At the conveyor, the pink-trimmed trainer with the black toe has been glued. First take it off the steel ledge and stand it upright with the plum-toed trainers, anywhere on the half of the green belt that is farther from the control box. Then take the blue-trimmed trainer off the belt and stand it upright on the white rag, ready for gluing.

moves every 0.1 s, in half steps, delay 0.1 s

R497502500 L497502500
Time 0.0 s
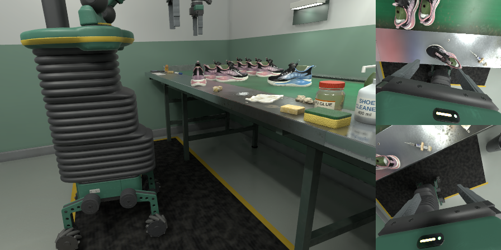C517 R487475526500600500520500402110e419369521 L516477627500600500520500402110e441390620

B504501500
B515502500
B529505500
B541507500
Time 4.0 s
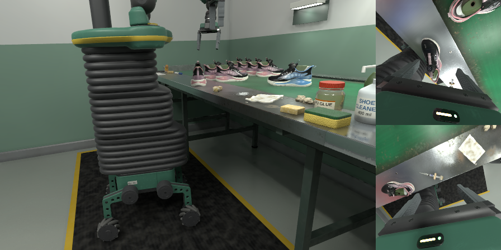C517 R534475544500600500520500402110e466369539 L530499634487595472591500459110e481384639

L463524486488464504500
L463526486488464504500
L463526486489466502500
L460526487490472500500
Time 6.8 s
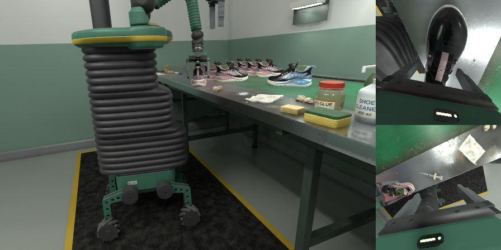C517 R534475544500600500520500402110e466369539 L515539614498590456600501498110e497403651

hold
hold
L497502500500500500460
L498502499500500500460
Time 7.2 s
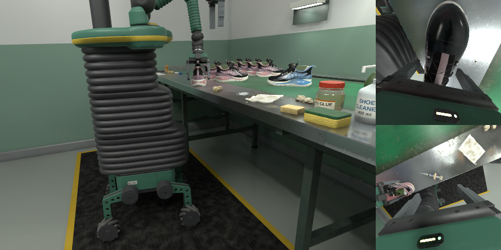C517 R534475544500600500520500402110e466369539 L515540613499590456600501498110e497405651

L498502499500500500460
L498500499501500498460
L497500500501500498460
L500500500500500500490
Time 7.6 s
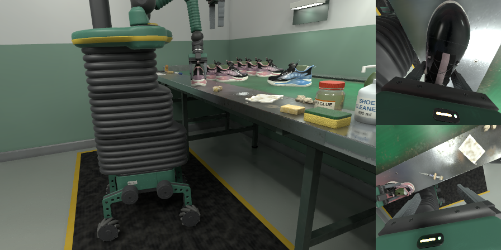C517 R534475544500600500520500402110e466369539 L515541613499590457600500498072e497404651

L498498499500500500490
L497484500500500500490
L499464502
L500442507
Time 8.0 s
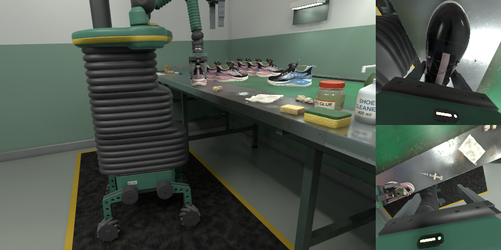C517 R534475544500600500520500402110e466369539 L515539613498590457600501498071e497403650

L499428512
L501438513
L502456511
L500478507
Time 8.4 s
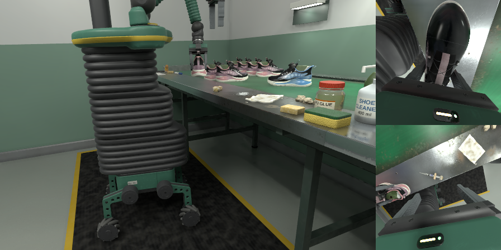C517 R534475543500600500520500402110e466369539 L516526615498590457600501498071e490393646

hold
hold
hold
hold
L497470500500496497500
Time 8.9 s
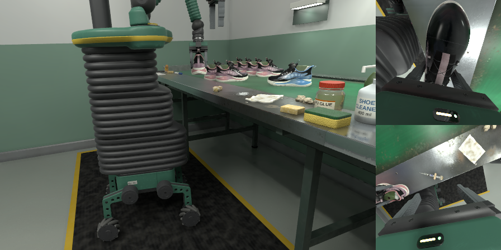C517 R534475544500600500520500402110e466369539 L516524616498590457600501498071e488391645

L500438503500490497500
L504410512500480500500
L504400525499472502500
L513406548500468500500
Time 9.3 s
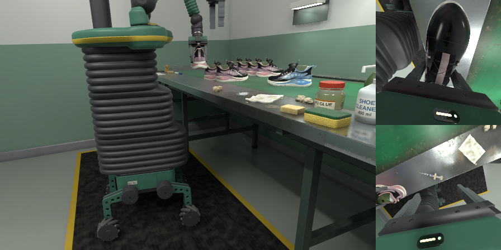C517 R534475544500600500520500402110e466369539 L517513617502590457600500506071e479383642

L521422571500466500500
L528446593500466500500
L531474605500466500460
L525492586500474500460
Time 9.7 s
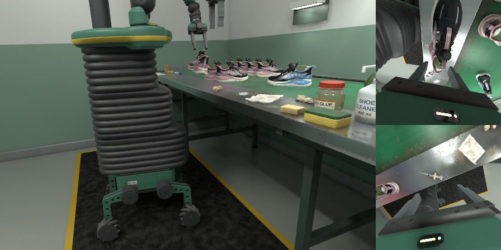C517 R534475543500600500520500402110e466369539 L521496630513590458596500530061e466375642

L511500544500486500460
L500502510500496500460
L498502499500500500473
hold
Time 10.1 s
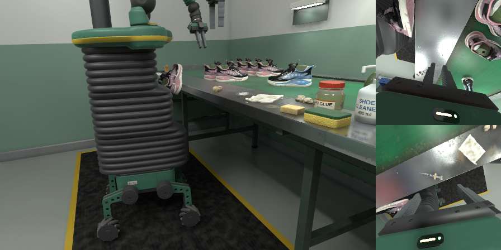C517 R534475544500600500520500402110e466369539 L525495642518590460591500541022e466376645

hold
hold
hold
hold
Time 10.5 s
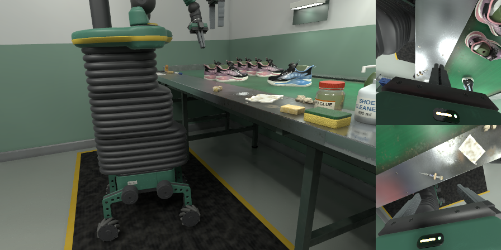C517 R534475544500600500520500402110e466369539 L525495642517590460591501541000e467376645

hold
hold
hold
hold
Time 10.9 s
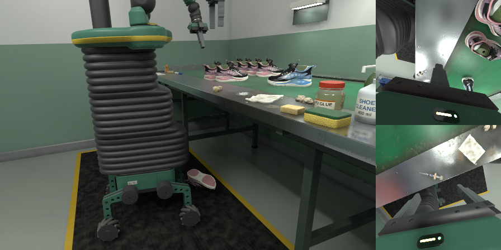C517 R534475544500600500520500402110e466369539 L525495641517590460591501541000e467376645

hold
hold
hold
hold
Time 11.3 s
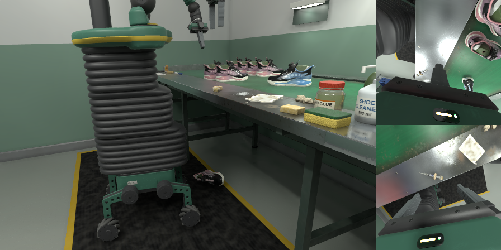C517 R534475544500600500520500402110e466369539 L525495641517590460591501541000e467376645

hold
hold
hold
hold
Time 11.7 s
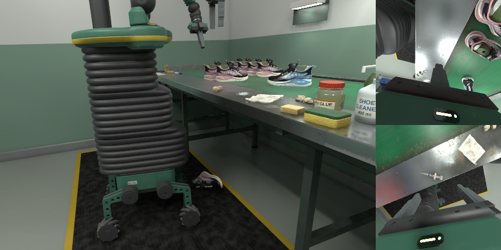C517 R534475544500600500520500402110e466369539 L525495641517590460591501541000e467376645

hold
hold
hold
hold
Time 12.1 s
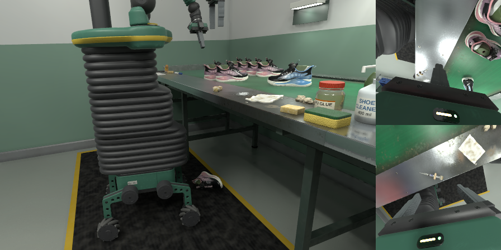C517 R534475544500600500520500402110e466369539 L525495641517590460591501541000e467376645

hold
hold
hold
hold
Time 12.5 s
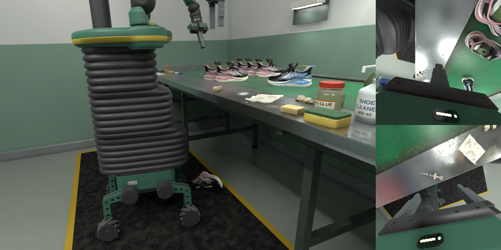C517 R534475544500600500520500402110e466369539 L525495641517590460591501541000e467376645

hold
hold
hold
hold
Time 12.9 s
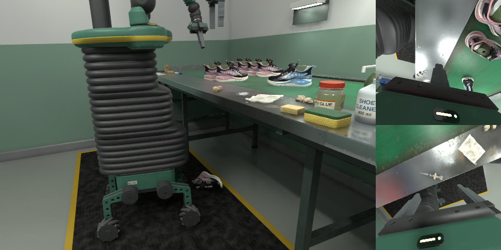C517 R534475544500600500520500402110e466369539 L525495641517590460591501541000e467376645

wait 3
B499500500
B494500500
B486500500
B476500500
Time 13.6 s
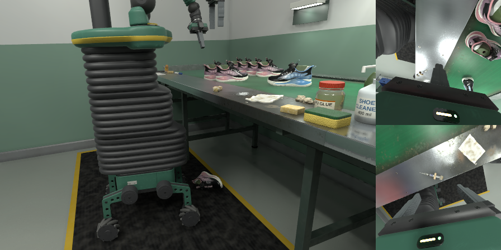C517 R534475544500600500520500402110e465369538 L524495641517590460591501541000e466376645

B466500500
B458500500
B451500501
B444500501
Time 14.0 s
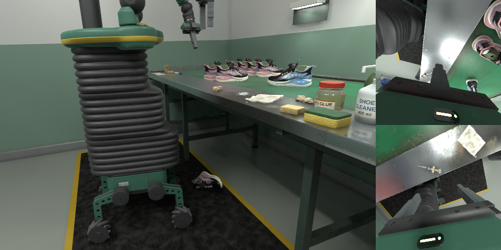C517 R520475541500600500520500402110e451369536 L511495639517590460591501541000e452376642

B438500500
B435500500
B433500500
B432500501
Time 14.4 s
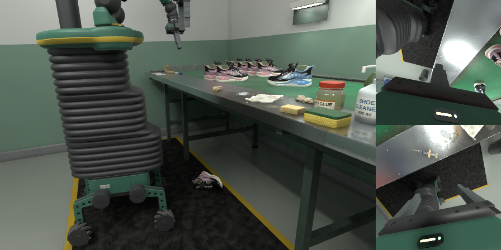C517 R494475536500600500520500402110e425369530 L485495633517590460591501541000e426376637

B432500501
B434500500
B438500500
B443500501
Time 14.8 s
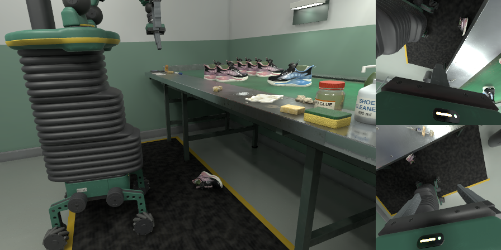C517 R464475529500600500520500402110e397369525 L455495627518590460591500541000e397376631

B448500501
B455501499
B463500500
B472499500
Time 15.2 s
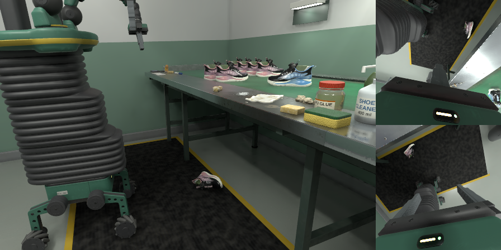C517 R440474526501600500520500402110e376369520 L431495624518590460591500541000e376377627

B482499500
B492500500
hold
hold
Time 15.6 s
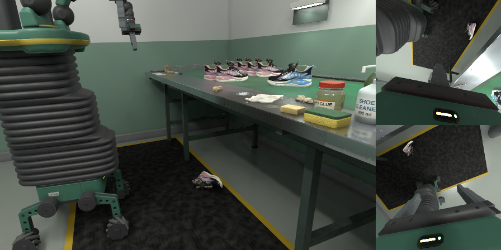C517 R433475523500600500520500402110e368369518 L423495621518590460591500541000e367377625

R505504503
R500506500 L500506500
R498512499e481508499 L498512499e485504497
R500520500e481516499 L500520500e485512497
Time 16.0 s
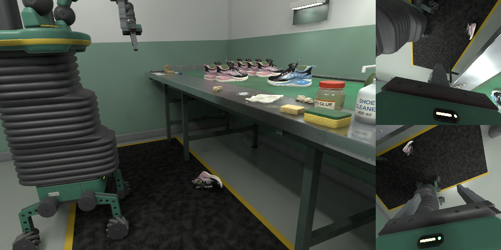C517 R433475523500600500520500402110e368369518 L424495621518590460591500541000e368377625

R504526501e481524499 L504526501e485520497
R504532501e482528497 L504532501e486524495
R503540502e482536497 L504540501e488532496
R503546500e482540497 L502546501e488536496
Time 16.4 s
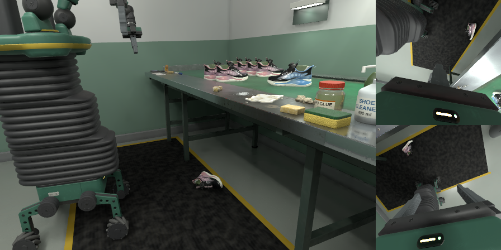C517 R433480523500600500520500402110e368375518 L424500621518590460591500541000e367382625

R503550500e486542500 L502552501e490540498
R503556500e488542499 L502556501e493540500
R503556502e488540499 L503556500e494540501
R502550501e485540497 L504550501e491536499
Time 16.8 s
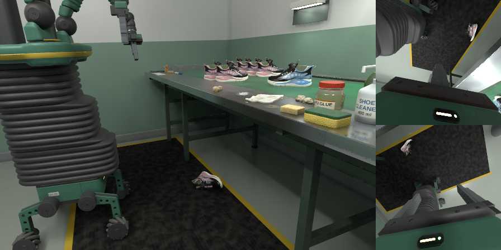C517 R433490523500600500520500402110e368384518 L423511621518590460591500541000e368392625

R502544501e482538497 L502544501e487536498
R503542500e481538499 L502542501e485534497
R503544500e483540500 L502544501e488536496
R503546500e484540499 L504546501e488538496
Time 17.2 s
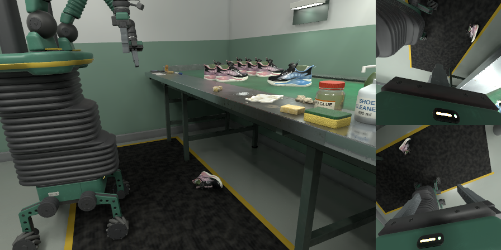C517 R433500523500600500520500402110e369393518 L423520621518590460591500541000e368401625

R503546500e484540499 L503548500e490538498
R503544500e484540499 L502544501e488536496
R502546501e484540499 L502546501e488536496
R502544501e484540499 L502544501e487536498
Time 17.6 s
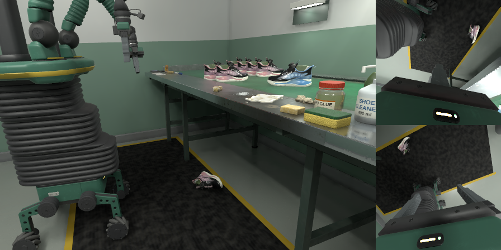C517 R433508523500600500520500402110e368402518 L424528621518590460591500541000e368410625

R502544501e484540499 L503544500e487536498
R504546501e486540500 L503546500e490536498
R503546500e486540500 L502546501e490538498
R502544501e484540499 L502544501e488536496
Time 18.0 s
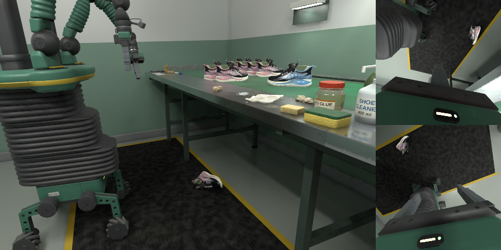C517 R433517523500600500520500402110e368411518 L424537621518590460591500541000e368419625

R502542501e482540497 L502544501e488536496
R502546501e487540498 L503546500e490538498
R503548500e487540498 L503546500e490538498
R503546500e486540500 L503546502e490536498
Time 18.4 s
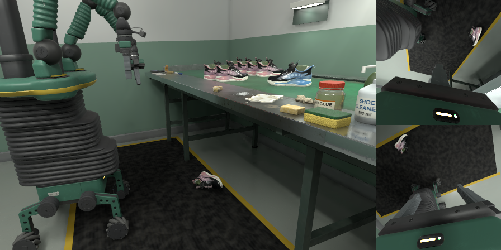C517 R433527523500600500520500402110e368420518 L424547621518590460591500541000e368428625

R503544500e484540499 L502544501e488536496
R502546501e487540498 L502546501e490538498
R502544501e486540500 L503544500e490536498
R502542501e486538500 L503544500e488536496
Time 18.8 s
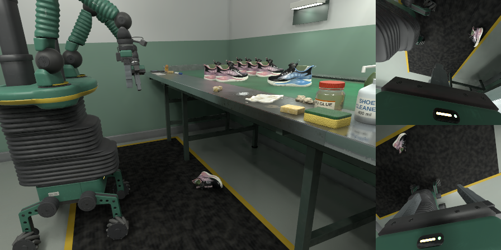C517 R433535523500600500520500402110e368429518 L424555621518590460591500541000e368437625

R503544500e487540498 L502544501e490536498
R503544500e487540498 L502544501e488536499
R503546500e487540498 L502544501e490536498
R502546501e486540500 L502546501e490536498
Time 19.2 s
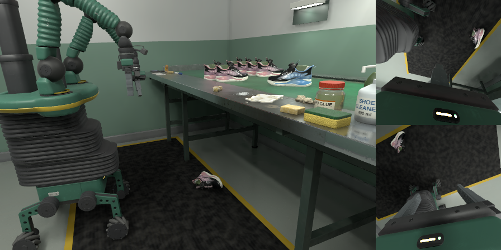C517 R433545523500600500520500402110e368438518 L424565621518590460591500541000e368446625

R502546501e486540500 L502546501e490538498
R502546501e487540498 L503546500e490538498
R503544500e487540498 L503544500e490536498
R503544500e486540500 L502544501e490536498
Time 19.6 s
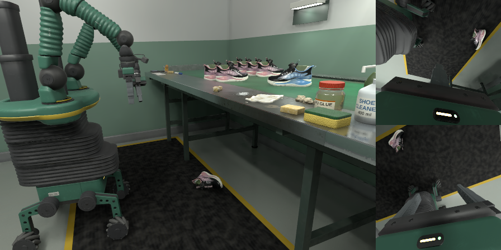C517 R433554523500600500520500402110e368447518 L424574621518590460591500541000e368455625

R502544501e486540500 L502544501e490536498
R502544501e487540498 L502546501e490536498
R502546501e487540498 L503546500e491538499
R503546500e487540498 L503546500e490538498
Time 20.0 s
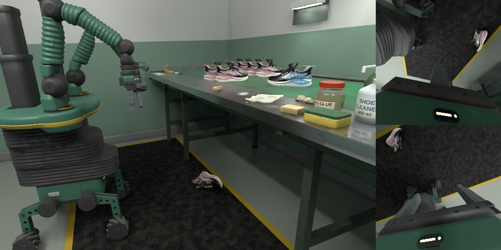C517 R433563523500600500520500402110e368456518 L424583621518590460591500541000e368464625

R502542501e486540500 L502542501e488536496
R502538501e483540500 L500538500e485534494
R502532501e481538499 L500532500e483532493
R503526500e484528499 L502526501e486522495
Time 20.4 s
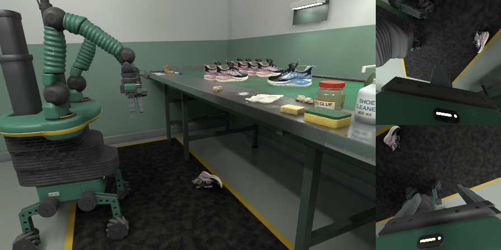C517 R433571523500600500520500402110e368465518 L424591621518590460591500541000e368472625

R503518500e487516498 L502518501e490512498
R502512501e488506499 L503512500e491504499
hold
hold
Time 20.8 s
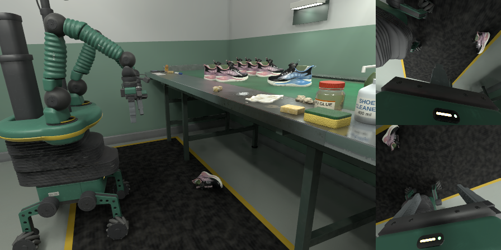C517 R433575523500600500520500402110e367469518 L424595621518590460591500541000e367477625

hold
R503506500 L502506501
R503510500e490504498 L502512501e491502499
R503518500e487514498 L502520501e491510499
R502528501e487524498 L500528500e490520498
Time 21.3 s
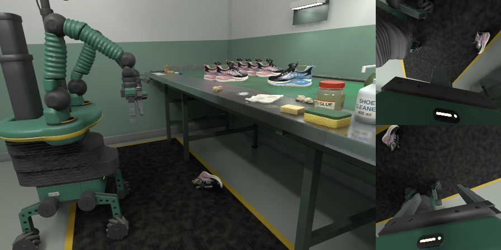C517 R433575523500600500520500402110e367470518 L424595621518590460591500541000e367477625

R502536501e487530498 L500536500e490528498
R501544498e488536499 L503542500e492534497
R503550500e490540500 L503550500e496538499
R502554501e493542500 L502556501e497542500
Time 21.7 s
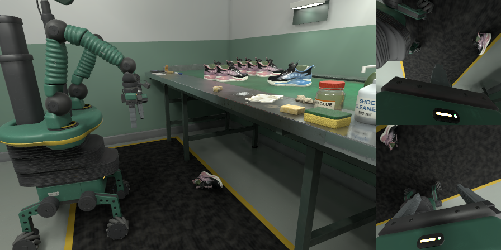C517 R433582523500600500520500402110e367476518 L424602621518590460591500541000e367484625

R502552501e491542499 L502554501e496540499
R500550500e488540499 L502548501e493538500
R500544500e487540501 L502542501e490536498
R502544501e487540498 L500544500e490536498
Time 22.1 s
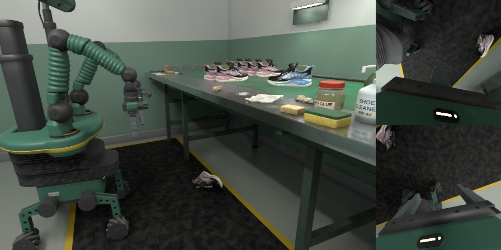C517 R433592523500600500520500402110e368485518 L424613621518590460591500541000e368493625

R502544501e488540499 L500546500e490538498
R503548500e488540499 L502548501e492538497
R502546501e488540499 L502544501e492538497
R500544500e487540498 L503542500e490536498
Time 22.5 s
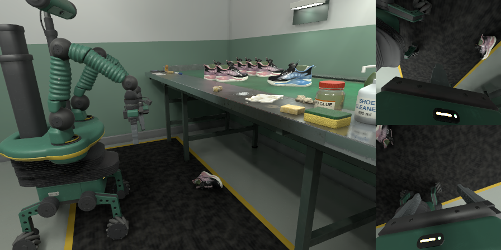C517 R433601523500600500520500402110e368494518 L424622621518590460591500541000e368502625

R500544500e488540499 L503544500e491538499
R503544500e488540499 L502546501e491538499
R503548500e491540499 L500548500e492538497
R502546501e488540499 L500546500e492538497
